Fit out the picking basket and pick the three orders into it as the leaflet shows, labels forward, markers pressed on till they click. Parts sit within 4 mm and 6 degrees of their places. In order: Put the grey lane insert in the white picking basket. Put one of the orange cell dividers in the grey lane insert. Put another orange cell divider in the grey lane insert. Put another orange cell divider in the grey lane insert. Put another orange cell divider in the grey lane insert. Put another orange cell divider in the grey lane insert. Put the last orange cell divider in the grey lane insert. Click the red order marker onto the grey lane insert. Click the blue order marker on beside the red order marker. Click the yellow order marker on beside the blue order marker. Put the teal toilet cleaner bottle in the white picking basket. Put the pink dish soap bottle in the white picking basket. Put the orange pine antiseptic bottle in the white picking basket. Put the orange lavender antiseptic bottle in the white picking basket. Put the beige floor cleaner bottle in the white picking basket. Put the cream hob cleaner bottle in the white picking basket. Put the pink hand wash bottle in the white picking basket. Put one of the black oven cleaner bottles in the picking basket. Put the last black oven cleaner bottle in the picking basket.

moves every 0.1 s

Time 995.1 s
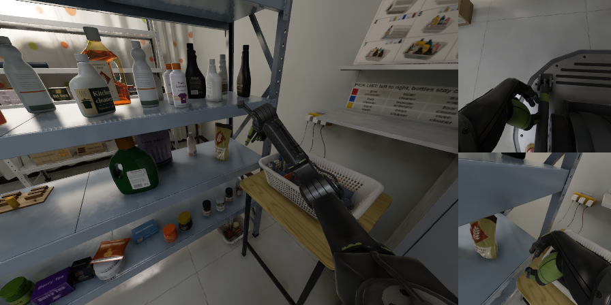C529 R524574412464589528554495584030t515524624i524569625m506569626r490541566l479539559e568578331 L459741212557582497573448457017t515470624i523438625m506437625r490459566l479461560e463627162 E471529

R458499471500488501500
R459504468500490501500e496510498
R461508466500490501500
R463511466500490500500
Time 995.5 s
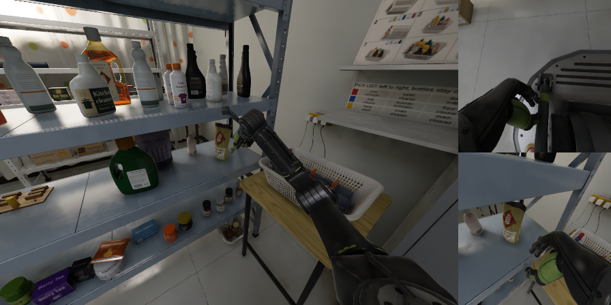C529 R507577398459589522540495592030t515524624i524569625m506569626r490541566l479539559e565583330 L459741212557582497573448457017t515470624i523438625m506437625r490459566l479461560e463627163 E471529

R463512465499491500500
R464512465499491501500
R464513464500491501500
R464512465500491500500
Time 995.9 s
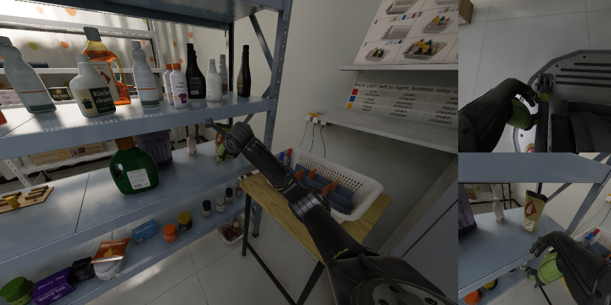C529 R491582382456588517527495596030t515524624i524569625m506569626r490541566l479539559e561589329 L459741212557582497573448457017t515470624i523438625m506437625r490459566l479461560e463627163 E471529

R463513464500491500500e487510498
R463512465500491501500
R464512465499491500500
R464512465499491500500
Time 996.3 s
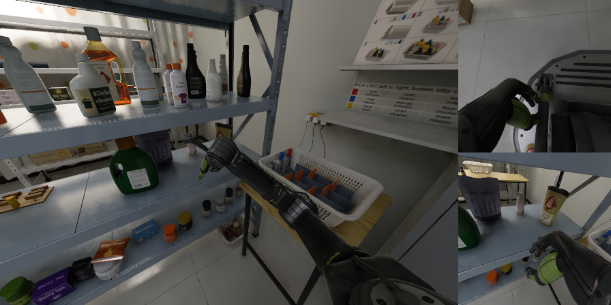C529 R475588366454588510514496599030t515524624i524569625m506569626r490541566l479539559e554594328 L459741212557582497573448457017t515470624i523438625m506437625r490459566l479461560e463627163 E471529

R464513465500491501500
R464513465500491501500
R463513464500490500500e479508495
R464512465500491500500e478506495
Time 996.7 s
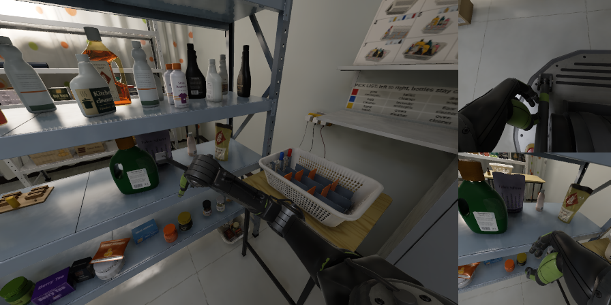C529 R459594350453588504500495600030t515524624i524569625m506569626r490541566l479539559e545599325 L459741212557582497573447457017t515470624i523438625m506437625r490459566l479461560e463627163 E471529

R464512465500491501500e477507493
R466512466500491501500
R471510472500492500500
R478508479500494500500
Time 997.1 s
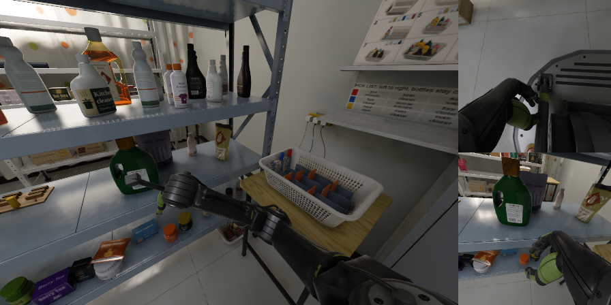C529 R446599336452588498488495599030t515524624i524569625m506569626r490541566l479539559e535602322 L459741213557582497573447457017t515470624i523438625m506437625r490459566l479461560e464627163 E471529

R487505488
hold
R500500500
hold
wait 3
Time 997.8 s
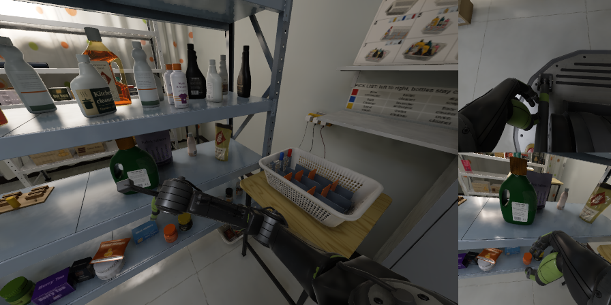C529 R443600333452588498486495599030t515524624i524569625m506569626r490541566l479539559e532603321 L459741213557582497573447457017t515470624i523438625m506437625r490459566l479461560e463627163 E471529

R501500502
hold
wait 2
B500500501
B502502507
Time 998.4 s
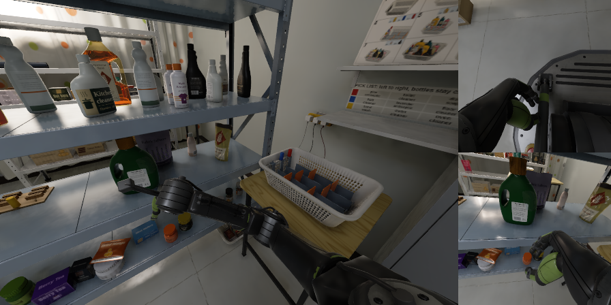C529 R444600334452588498486495599030t515524624i524569625m506569626r490541566l479539559e533603321 L459741213557582497573447457017t515470624i523438625m506437625r490459566l479461560e463627163 E471529

B505504516
B507506525
B510508534
B512511544
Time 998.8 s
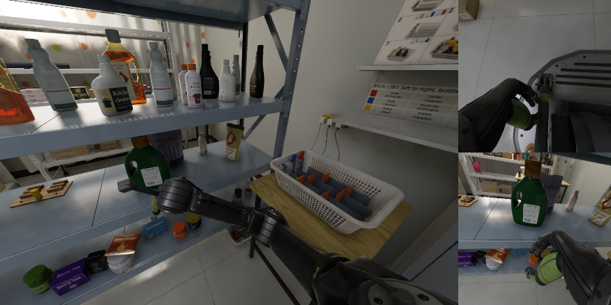C529 R444600334452588498486495599030t515524624i524569625m506569626r490541566l479539559e532603321 L458741213557582497573448457017t515470624i523438625m506437625r490459566l479461560e463627163 E471529

B514513551
B516515558
B517516563
B519518569
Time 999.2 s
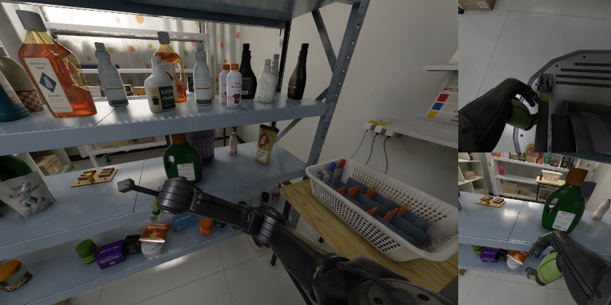C529 R444600334452588498486495599030t515524624i524569625m506569626r490541566l479539559e532603321 L459741212557582497573448457017t515470624i523438625m506437625r490459566l479461560e463627163 E471529

B520519573
B521520577
B521520578
B521521579
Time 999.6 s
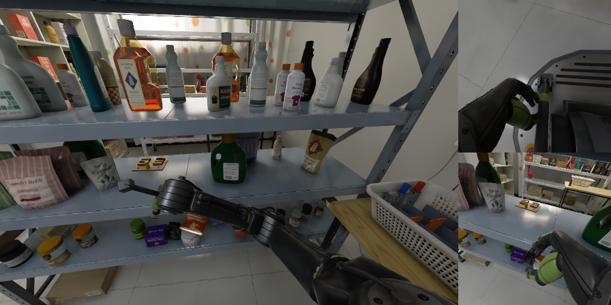C529 R444600334452588498486495599030t515524624i524569625m506569626r490541566l479539559e533603321 L459741212557582497573447457017t515470624i523438625m506437625r490459566l479461560e463627163 E471529

B521521580
B521520579
B521520576
B520519572
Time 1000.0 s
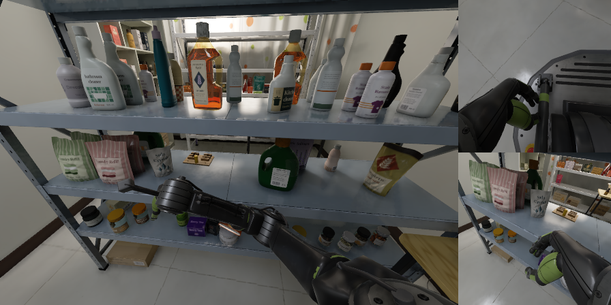C529 R444600334452588498486495599030t515524624i524569625m506569626r490541566l479539559e533603321 L459741212557582497573447457017t515470624i523438625m506437625r490459566l479461560e463627163 E471529

B518517568
B516516562
B515515556
B514512549
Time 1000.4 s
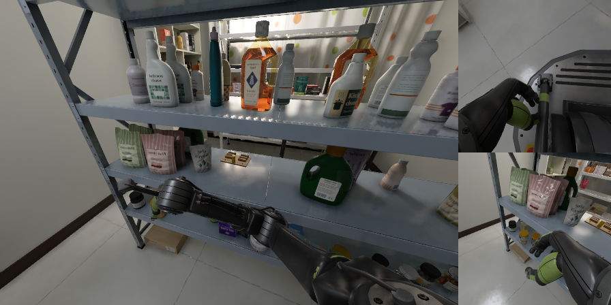C529 R444600334452588498486495599030t515524624i524569625m506569626r490541566l479539559e533603321 L459741212557582497573447457017t515470624i523438625m506437625r490459566l479461560e463627163 E471529

B512510541
B509508532
B506506523
B504503514
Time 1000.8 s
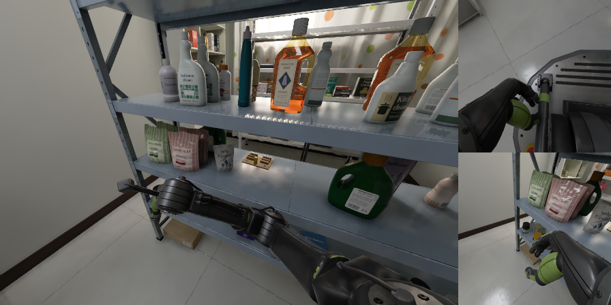C529 R444600334452588498486495599030t515524624i524569625m506569626r490541566l479539559e533603321 L459741212557582497573447457017t515470624i523438625m506437625r490459566l479461560e464627163 E471529

hold
hold
hold
hold
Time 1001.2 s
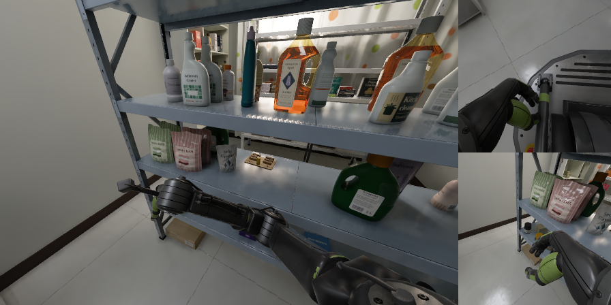C529 R444600334452588498486495599030t515524624i524569625m506569626r490541566l479539559e532603321 L459741213557582497573448457017t515470624i523438625m506437625r490459566l479461560e463627163 E471529

hold
R514501506500503500500t500497500i500503500m500503499
R529502513500505500500
R540503518500507501500m500503500
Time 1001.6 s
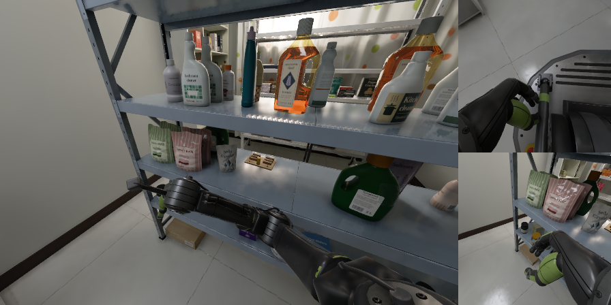C529 R450601337452588500490495599034t515522624i524571625m506571625r490541566l479539559e538604321 L459741213557582497573447457017t515470624i523438625m506437625r490459566l479461560e464627163 E471529

R546504520501509501500
R548504521501510500500e543502500
R548504520500509500500
R548504521500509500500
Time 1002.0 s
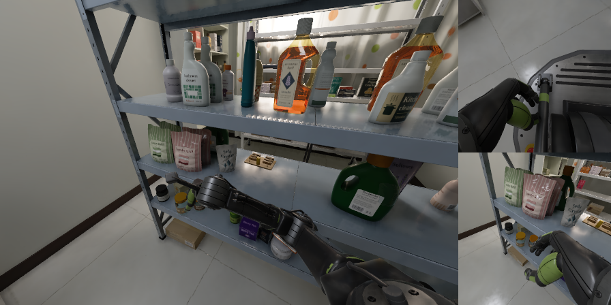C529 R470602346451587507504494600036t515521624i524572625m506573625r490541566l479539559e556606321 L459741213557582497573447457017t515470624i523438625m506437625r490459566l479461560e463627163 E471529

R548504521501509500500
R548504521501509500500
R548504521500510500500e545492489
R549504521500510500500
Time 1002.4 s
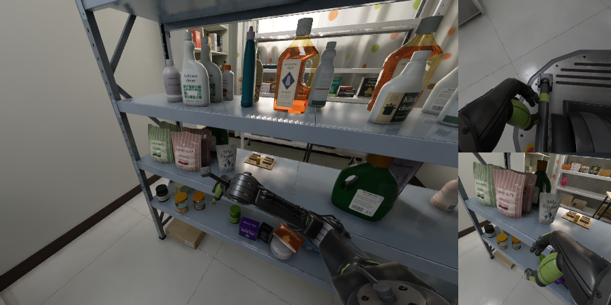C529 R492604355452587515518493598036t515521624i524572625m506573625r490541566l479539559e575604316 L459742212557582497573448457017t515470624i523438625m506437625r490459566l479461560e463627163 E471529

R547504522501509500500
R542503524501508500500
R535502527500506500500
R527501532
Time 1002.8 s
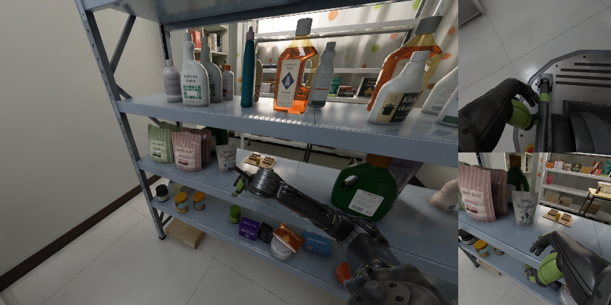C529 R511606366454586521530493595036t515521624i524572625m506573625r490541566l479539559e591599310 L458742213557582497573448457017t515470624i523438625m506437625r490459566l479461560e463627163 E471529

R520501536
R518500538e507490502
R517499538e504491503
R517499538e500494504
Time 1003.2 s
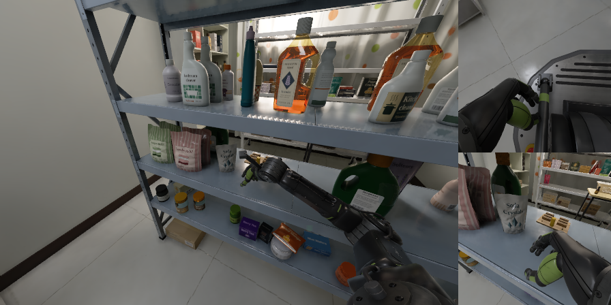C529 R519606382454586521530493595036t515521624i524572625m506573625r490541566l479539559e594595310 L458741212557582497573448457017t515470624i523438625m506437625r490459566l479461560e463627163 E471529

R517500538e498495505
R517500537
R517500537
R517500537
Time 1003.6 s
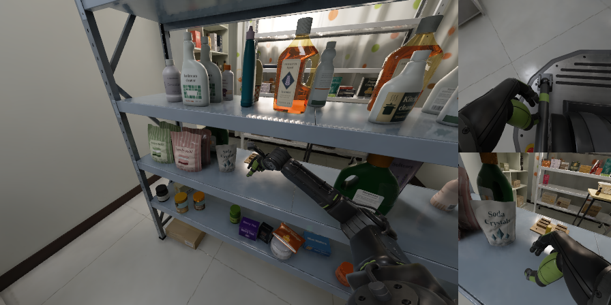C529 R528606399454586521530493595036t515521624i524572625m506573625r490541566l479539559e592593313 L458741212557582497573448457017t515470624i523438625m506437625r490459566l479461560e463627163 E471529

R517500537
R517500538
R517500538
R516500537
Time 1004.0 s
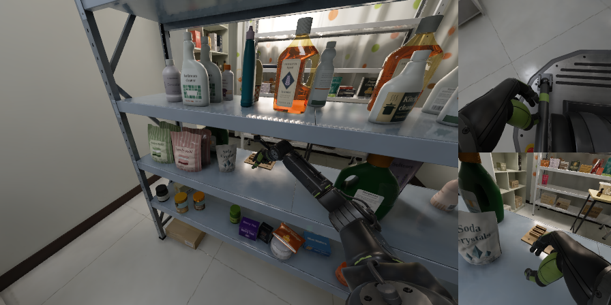C529 R536606416454586521530493595036t515521624i524572625m506573625r490541566l479539559e586591318 L458741212557582497573448457017t515470624i523438625m506437625r490459566l479461560e463627163 E471529

R516499537
R513500532
R510500525
R504500513
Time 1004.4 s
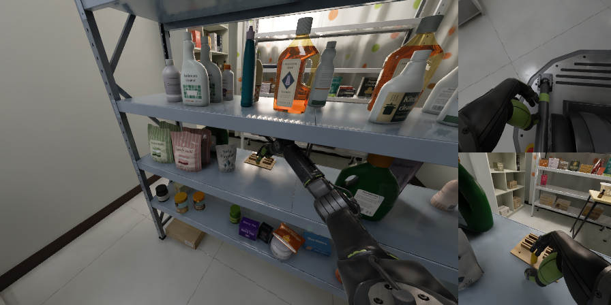C529 R543606430454586521530493595036t515521624i524572625m506572625r490541566l479539559e577587325 L458741212557582497573448457017t515470624i523438625m506437625r490459566l479461560e463627163 E471529

R500500505
hold
hold
R499499499
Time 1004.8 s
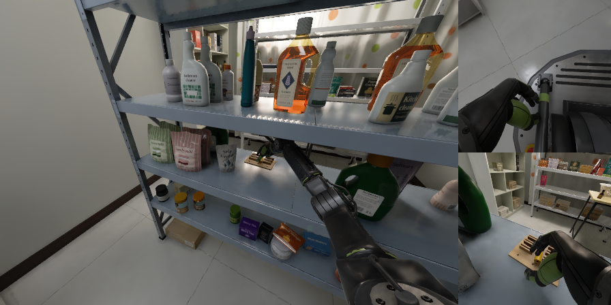C529 R543606431454586522530492595036t515521624i524572625m506572625r490541566l479539559e576586326 L458741212557582497573448457017t515470624i523438625m506437625r490459566l479461560e463627163 E471529

hold
hold
hold
hold
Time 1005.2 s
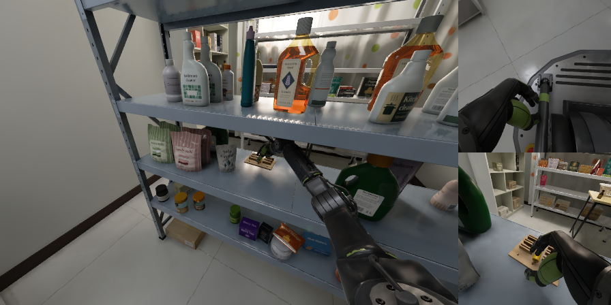C529 R543606431454586522530492595036t515521624i524572625m506572625r490541566l479539559e576586325 L458741212557582497573448457017t515470624i523438625m506437625r490459566l479461560e463627163 E471529

hold
hold
R493499487 L492494499500498501500
R486499474 L484488498500495502500
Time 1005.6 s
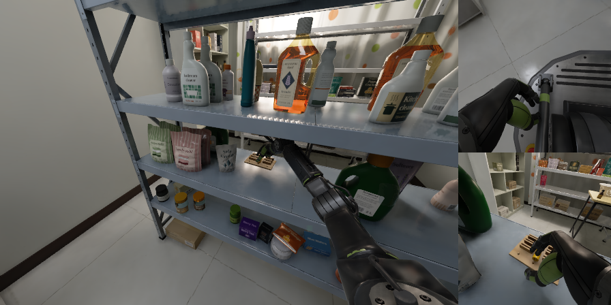C529 R542606428454586522530492595036t515521624i524572625m506572625r490541566l479539559e578587324 L457740212556583497574448458017t515470624i523438625m506437625r490459566l479461560e463626162 E471529

R483498466 L478483497501493502500
R481498462 L474480496501492503500e493490484
R480498460 L471478496500491503500e487489482
R480499461 L471478497500491503500e490490485
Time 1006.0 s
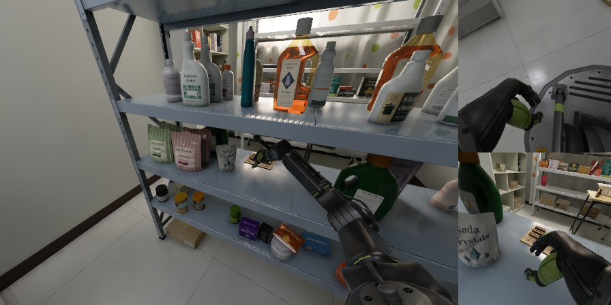C529 R534606412454586522531492595036t515521624i524572625m506572625r490541566l479539559e587592317 L446732211552585504581452467017t515470624i523438625m506437625r490459566l479461560e461622155 E471529

R480500461 L470478497501491504500
R480499461e514501489 L470478497501491504500
R479499461e512500491 L470477497501490503500
R479499461 L470477497500490503500
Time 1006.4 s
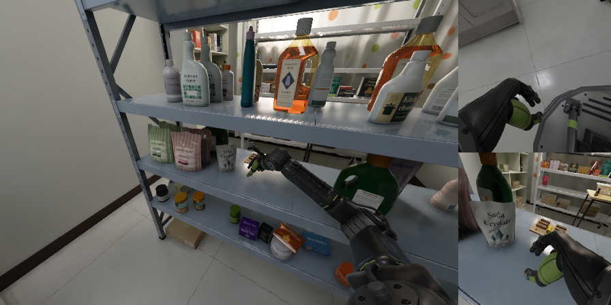C529 R526606395454586522531492595036t515521624i524572625m506572625r490541566l479539559e593593312 L432722210546588513588457479017t515470624i523438625m506437625r490459566l479461560e460618151 E471529

R479499461 L471478497500491503500
R480499461 L471478497500491503500
R479499461 L470478497501491504500
R479500461 L470478497501491504500
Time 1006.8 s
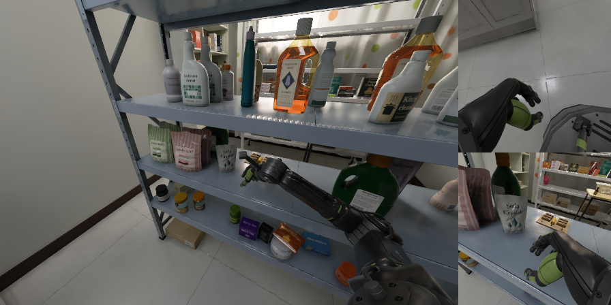C529 R517606377454586522530492595036t515521624i524572625m506572625r490541566l479539559e595596310 L419712209539590519592462491017t515470624i523438625m506437625r490459566l479461560e461616148 E471529

R481504462498499500500 L470478497500491503500
R482510463496497500500 L470478498500491503500
R485520464492495501500 L470478498500490504500
R489530465488493501500e507505490 L470477498501491504500
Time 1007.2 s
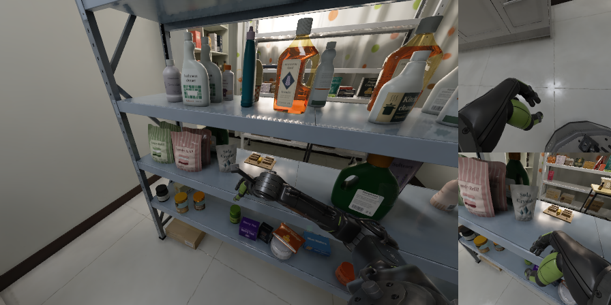C529 R510610360453587515527498596036t515521624i524572625m506572625r490541566l479539559e594600308 L406703208531592525594467505017t515470624i523438625m506437625r490459566l479461560e461615148 E471529

R493536468486492501500e511503488 L471477498501491503500
R494538470486491501500 L471478497500491503500e499504504
R494540470485491501500 L470478498500491504500e498506505
R495541470485491502500 L471478498500491504500
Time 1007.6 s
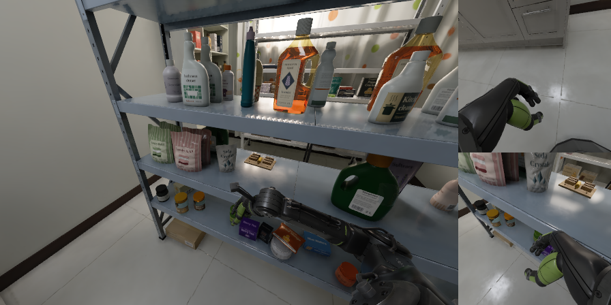C529 R507627345451587490514519597036t515521624i524572625m506572625r490541566l479539559e598602302 L393693207522593529594472517017t515470624i523438625m506437625r490459566l479461560e460617149 E471529

R494541469485491502500 L470477498500490504500
R494540470485491501500 L470477497500490503500
R494541470485491501500 L470478498501491503500
R494541470486491501500 L471479498501491504500
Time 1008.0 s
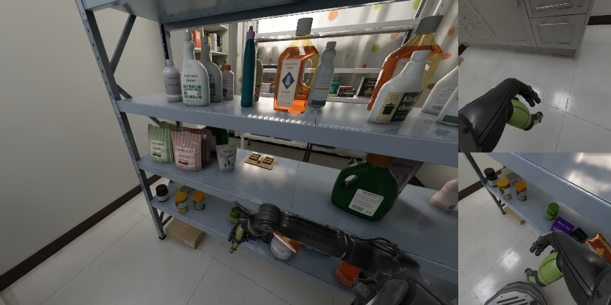C529 R505645330452580464500541591036t515521624i524572625m506572625r490541566l479539559e599605297 L379682206513594533592477531017t515470624i523438625m506437625r490459566l479461560e455619151 E471529

R494541469486491501500 L473479498500491504500
R495541469485491501500 L475481498500493503500
R495541469485491501500 L479485499500494502500
R494541469486491501500 L485489499500495502500
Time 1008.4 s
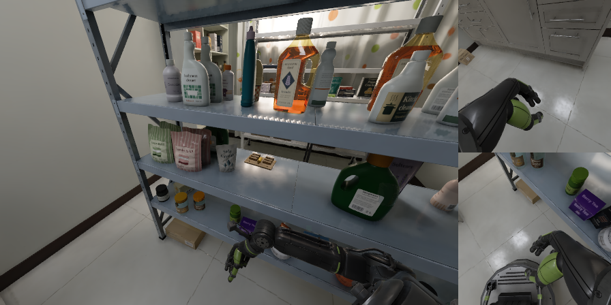C529 R503663315458569441487560579036t515521624i524572625m506572625r490541566l479539559e597611293 L368674205505594534589481541017t515470624i523438625m506437625r490459566l479461560e450621154 E471529

R496541469487492501500 L492493500e495499500
R499542468489493500500
R503541469492495500500
R507541469494496499500
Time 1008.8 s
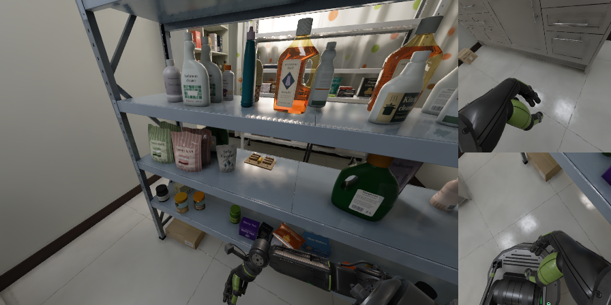C529 R503681301464557426479572566036t515521624i524572625m506572625r490541566l479539559e593618288 L366673205503594534588482543017t515470624i523438625m506437625r490459566l479461560e449621154 E471529

R512540469497498498500
R515539470500499497500
R519538470503501496500
R523536471506502495500
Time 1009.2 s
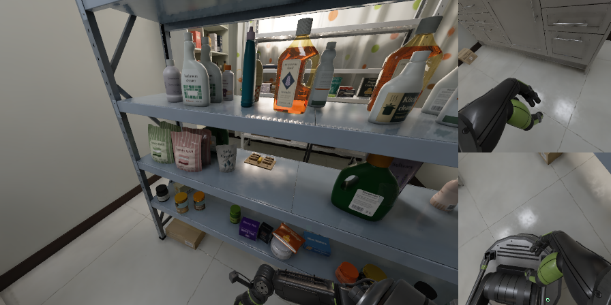C529 R509699287468557425481574565036t515521624i524572625m506572625r490541566l479539559e594621279 L366673205503594534588482543017t515470624i523438625m506437625r490459566l479461560e449621154 E471529

R526536472507503495500
R525535473508504496500
R525535472508504496500
R526535471508503495500
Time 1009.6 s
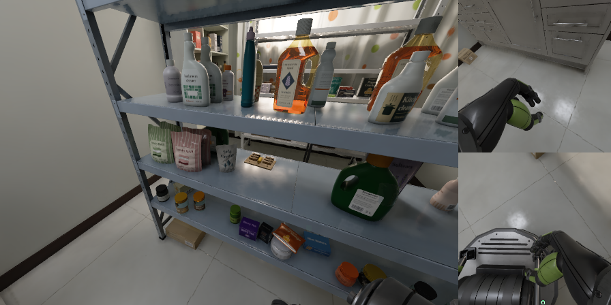C529 R521715275468568434489567573036t515521624i524572625m506572625r490541566l479539559e597622267 L366673205503594534588482543017t515470624i523438625m506437625r490459566l479461560e449621154 E471529

R525535472508503495500
R525535472507504495500
R525535472507504495500
R524533474507503495500
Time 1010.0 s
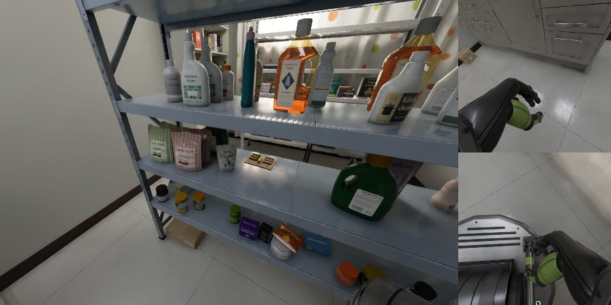C529 R532732263470577443498559581036t515521624i524572625m506572625r490541566l479539559e595624251 L366673205503594534588482543017t515470624i523438625m506437625r490459566l479461560e449621154 E471529

R520527478506502496500
R515520483505502497500
R508510491
R502503497
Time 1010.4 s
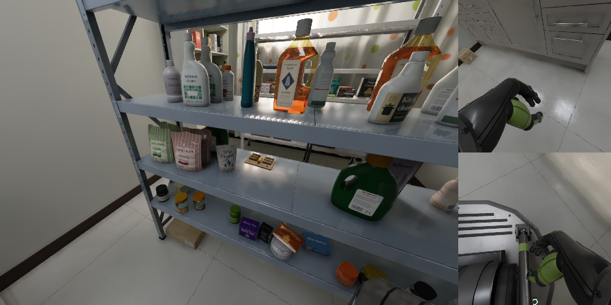C529 R539741256472582450502553585036t515521624i524572625m506572625r490541566l479539559e590626241 L366673205503594534588482543017t515470624i523438625m506437625r490459566l479461560e449621154 E471529

hold
hold
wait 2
L500500501
L500500502
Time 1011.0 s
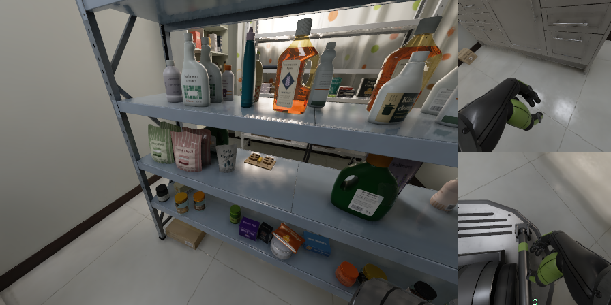C529 R539741256472582450503553585036t515521624i524572625m506572625r490541566l479539559e589626241 L366673205503594534588482543017t515470624i523438625m506437625r490459566l479461560e449621154 E471529

hold
hold
hold
B500499498
B500497493
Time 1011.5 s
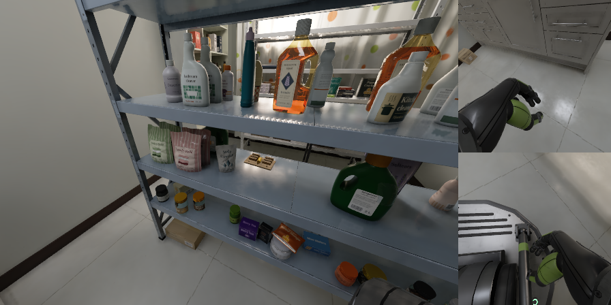C529 R539741256472582450503553585036t515521624i524572625m506572625r490541566l479539559e589626241 L366673205503594534588482543017t515470624i523438625m506437625r490459566l479461560e449621154 E471529

B500493485
B500489476
B500486468
B500483461
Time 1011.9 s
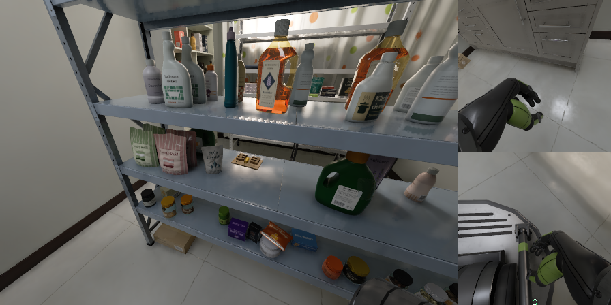C529 R539741256472582450503553585036t515521624i524572625m506572625r490541566l479539559e588626242 L366673205503594534588482543017t515470624i523438625m506437625r490459566l479461560e449621153 E471529

B500480455
B500477448
B500474441
B500471435
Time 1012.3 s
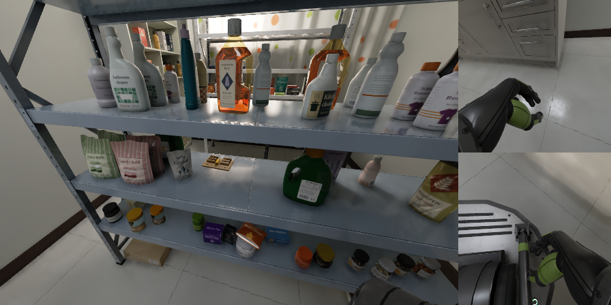C529 R539741256472582450503553585036t515521624i524572625m506572625r490541566l479539559e588626242 L366673205503594534588482543017t515470624i523438625m506437625r490459566l479461560e449621152 E471529

B500470432
B499468428
B499466423
B499465420
